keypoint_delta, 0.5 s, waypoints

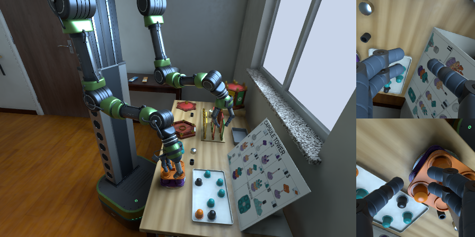R -11 597 538, -1 100 1, -63 -2 78, 31, tips 0 -25 146, 12 23 147, -12 23 146. L 242 518 795, 2 98 -21, 100 0 9, 30, tips 0 24 146, 12 -23 146, -12 -23 147. Base. Camera 722, 1 53 85, 100 -3 0

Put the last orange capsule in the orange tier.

R613554382504499493499501501t500500500i500500500m500500500 L501500500504501500495501499t500500500i500500500m500500500 B500500500
